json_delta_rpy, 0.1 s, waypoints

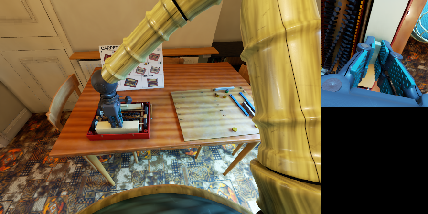R 562 133 870, 0 4 -100, -100 10 0, 11. Base. Head -8 44. Camera 131 -12 1372, 71 -11 -70, -15 -99 0

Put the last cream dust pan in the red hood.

{"arm": {"position": {"x": 0.0, "y": 0.0, "z": -4.0}, "rotation": {"roll": -0.3, "pitch": -0.1, "yaw": -0.1}, "grip": 0.00}, "head": {"pan": -0.2, "tilt": 0.0}}
